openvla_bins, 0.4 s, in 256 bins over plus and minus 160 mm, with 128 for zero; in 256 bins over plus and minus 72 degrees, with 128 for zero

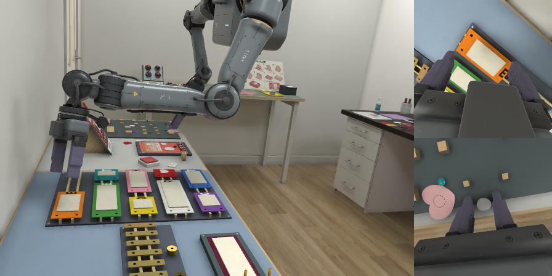R -158 -63 1768, -51 85 13, -25 -29 92, 33. L -346 78 886, -14 99 -5, -67 -6 74, 94. Base. Camera 1276, 10 -96 -27

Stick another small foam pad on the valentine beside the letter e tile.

128 128 128 128 128 128 40 128 128 128 128 128 128 255 128 128 128
